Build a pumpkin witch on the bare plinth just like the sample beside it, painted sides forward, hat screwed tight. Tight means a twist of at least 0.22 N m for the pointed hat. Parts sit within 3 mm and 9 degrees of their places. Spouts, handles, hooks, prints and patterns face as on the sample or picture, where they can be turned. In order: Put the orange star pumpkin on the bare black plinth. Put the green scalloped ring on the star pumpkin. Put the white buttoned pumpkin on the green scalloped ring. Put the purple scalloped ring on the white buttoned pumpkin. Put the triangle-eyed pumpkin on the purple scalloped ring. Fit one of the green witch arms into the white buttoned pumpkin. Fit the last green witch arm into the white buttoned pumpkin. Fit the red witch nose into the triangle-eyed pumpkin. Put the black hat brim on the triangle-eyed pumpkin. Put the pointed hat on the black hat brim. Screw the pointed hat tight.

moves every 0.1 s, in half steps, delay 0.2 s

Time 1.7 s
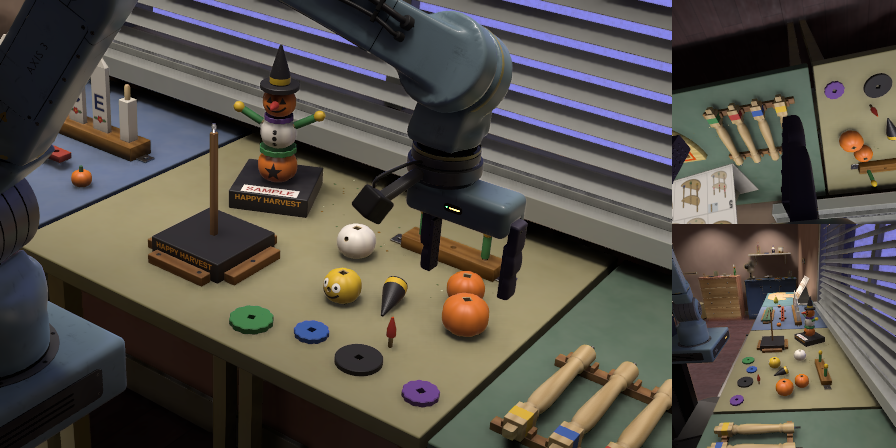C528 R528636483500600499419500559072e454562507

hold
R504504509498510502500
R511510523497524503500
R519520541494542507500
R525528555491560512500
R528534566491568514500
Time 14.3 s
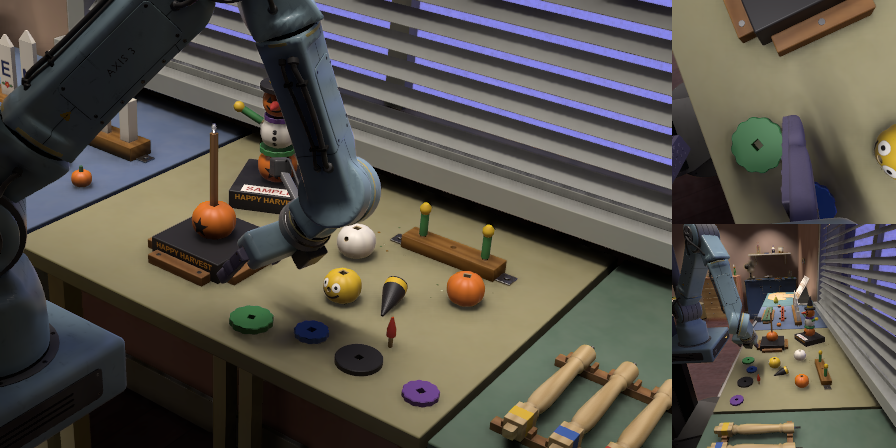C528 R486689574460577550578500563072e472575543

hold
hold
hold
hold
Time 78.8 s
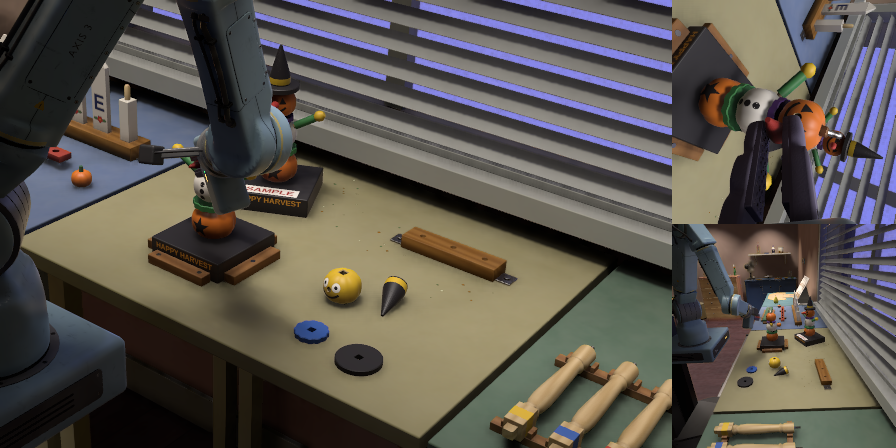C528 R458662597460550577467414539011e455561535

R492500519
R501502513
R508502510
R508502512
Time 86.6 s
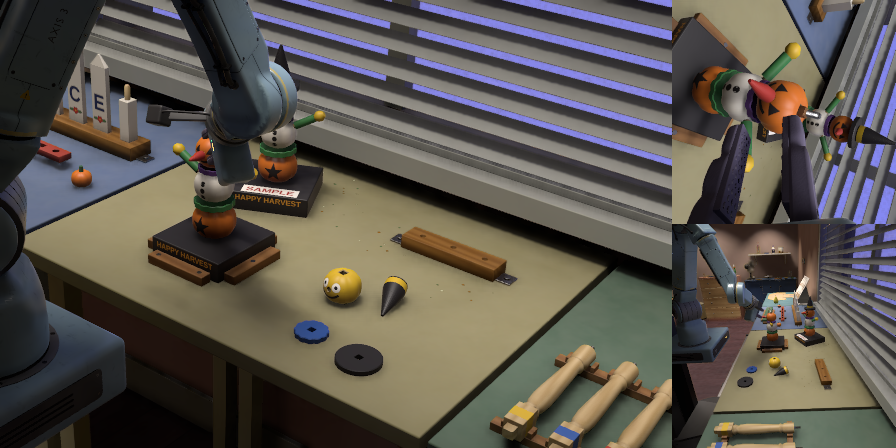C528 R465655601468563570479423560035e442555539

R531516527458534523500
R531526527457536527500
R529534525456540531500
R529544519457542537500
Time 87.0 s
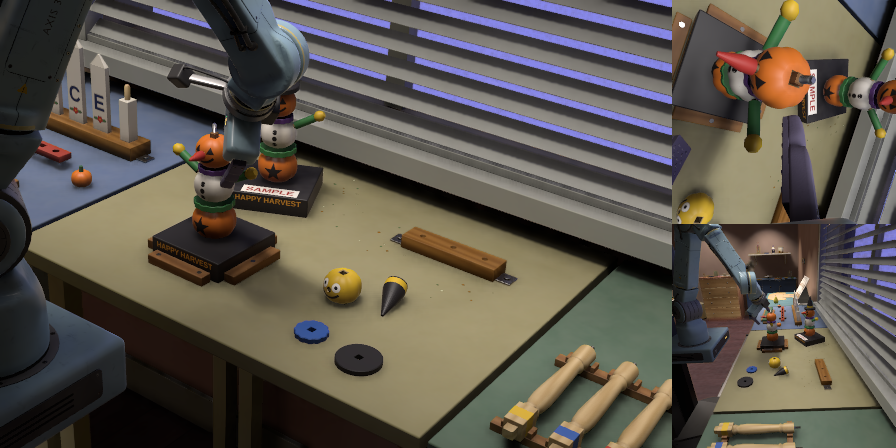C528 R471656606472577557502441581071e441556544

R526550510458542542500
R520552501460542542500
R514546493466536540500
R508532492479526530500
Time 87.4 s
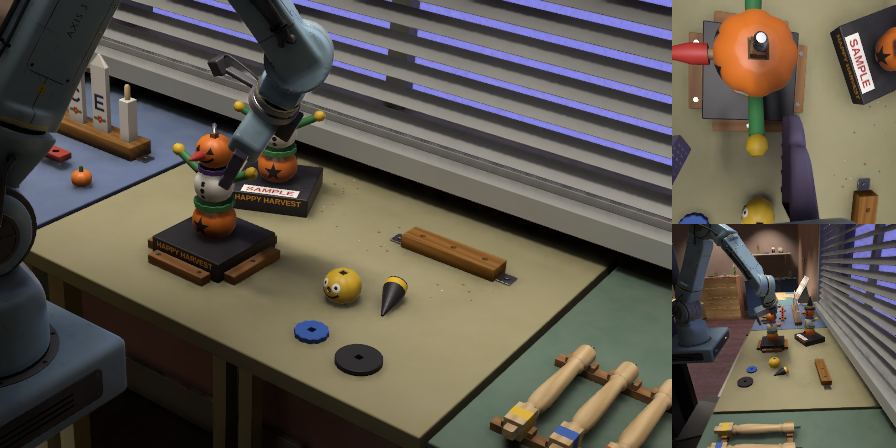C528 R477666610463585538544480588071e451565559

R504516493
R500504498499504504500
hold
hold
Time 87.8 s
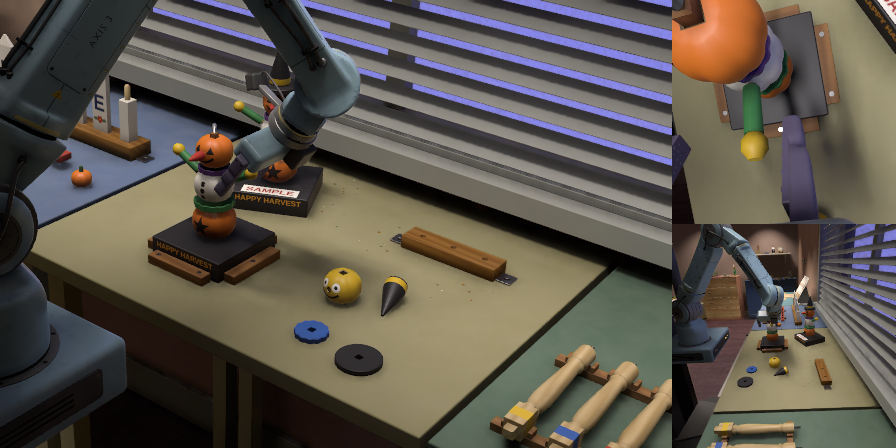C528 R479672609454582533559500581071e456569563

R495500495
R492500492
R492500490
R494498492
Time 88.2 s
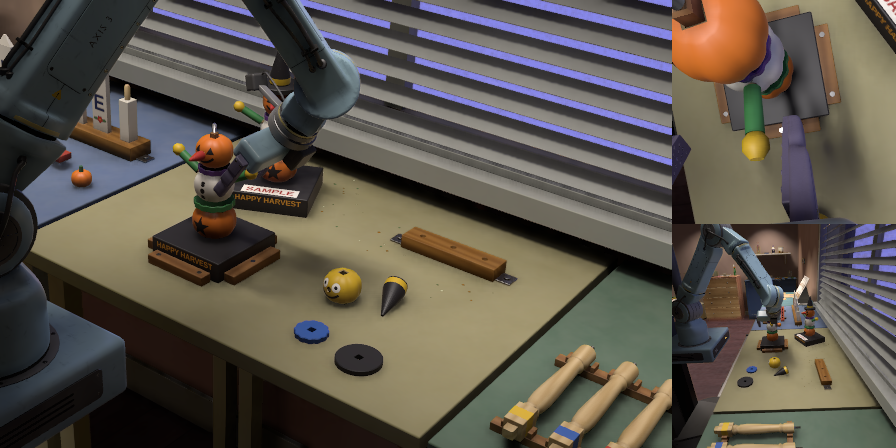C528 R478672608454582534559500581071e455569562

R494498492
R495500493
R497502495
R498500498
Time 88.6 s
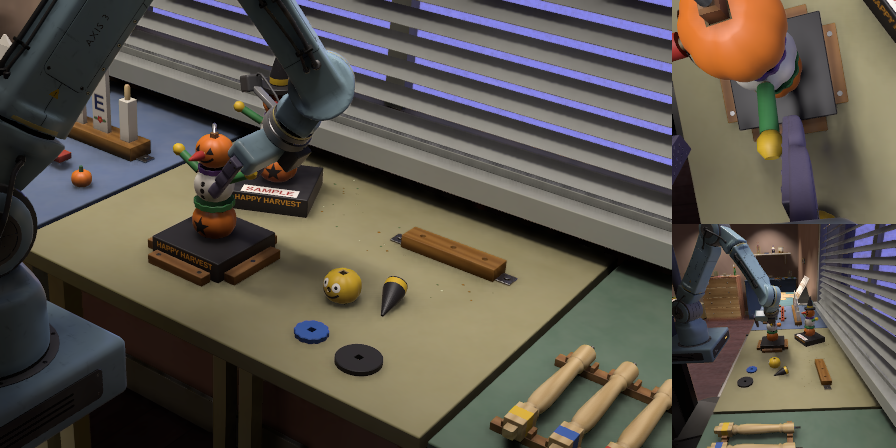C528 R477672606454582534559500581071e455568561

R498500498
hold
hold
hold
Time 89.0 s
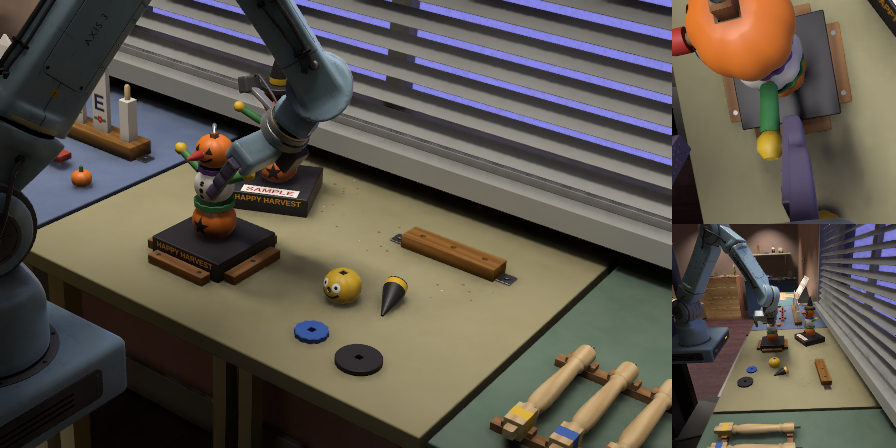C528 R476672606454582534559500581071e455567561

R505494503
R512488501
R529476482500492502500
R544468459500484502500
R556488433502468502500
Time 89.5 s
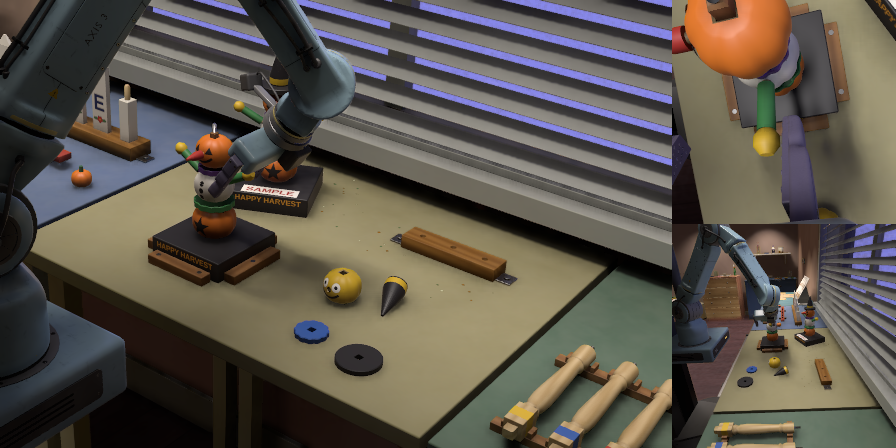C528 R478670606454582534559500581071e455567561

R559518413503454503500
R561538403503448505500
R559544401501446504500
R557550402499444504500
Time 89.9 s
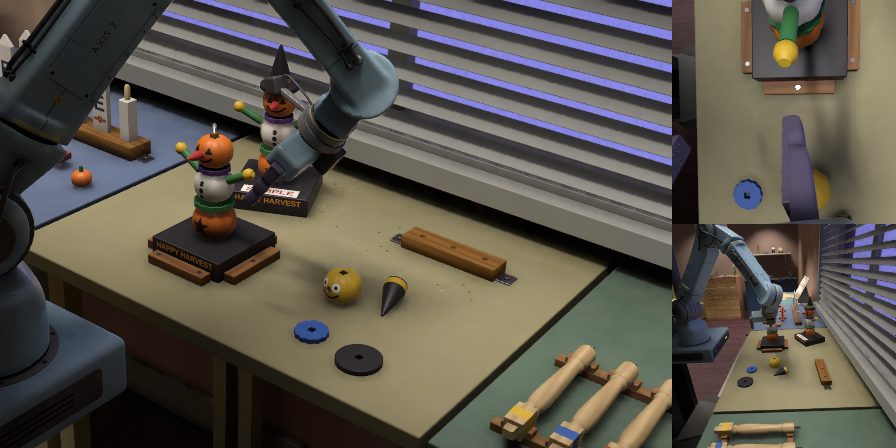C528 R489668592446581523539500592071e462571556

R555556404499444504500
R554562406499446504500
R551564411499448504500
R544562424499452504500
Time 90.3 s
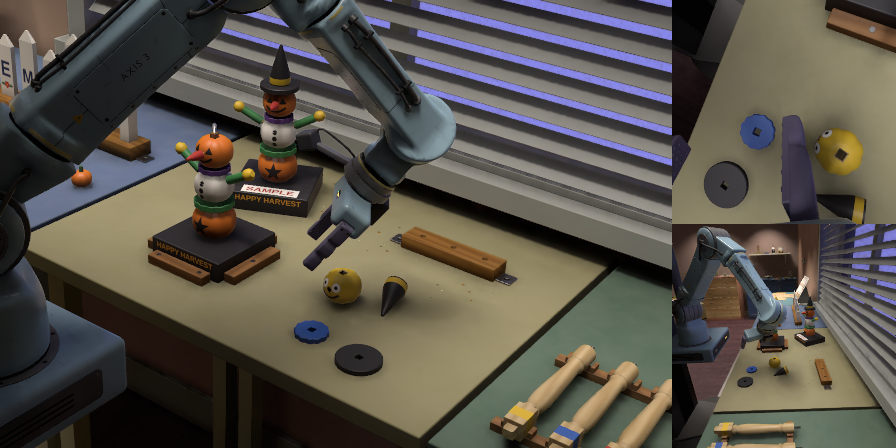C528 R502680568438578496494500600071e480585551

R534554440500462502500
R520532468500478502500
hold
hold
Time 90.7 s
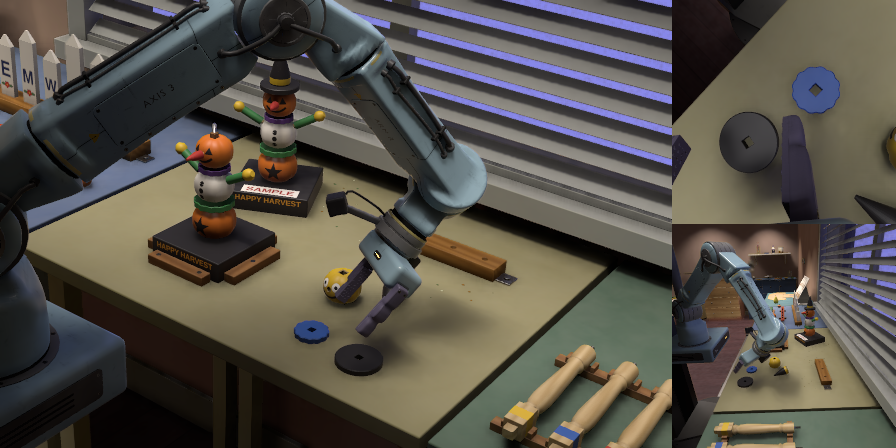C528 R510691554439577478466500594071e487593550

R500500500
R500504500
R500514500
R498528500
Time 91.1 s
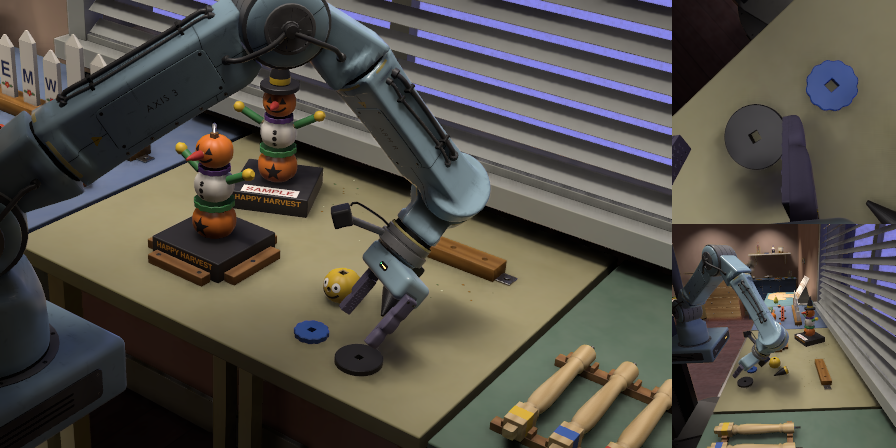C528 R511693553440576476462500593071e487595550

R500544498
R501552496
R503542497
R503526495
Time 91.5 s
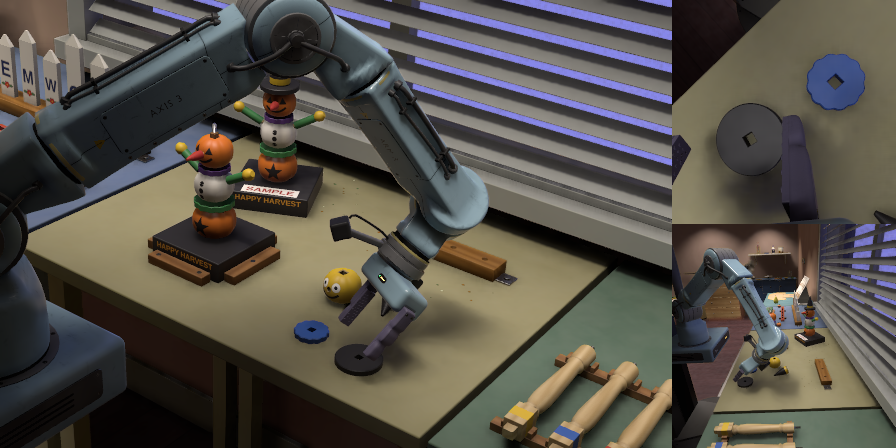C528 R511698552440576476463500593071e490598551

R503510497500500498500
hold
hold
R500500502500500500460
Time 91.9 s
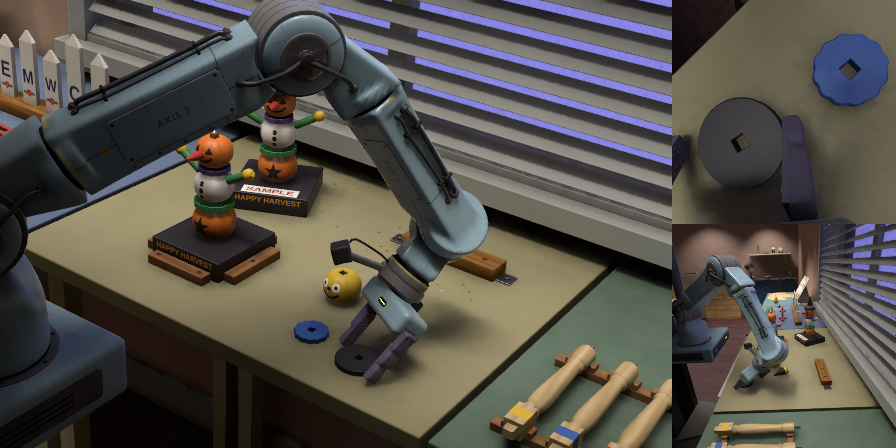C528 R512705551440576476462500593071e492603551

R500500500500500500460
R500500500500500500460
R500500500500500500460
R500500500500500500490
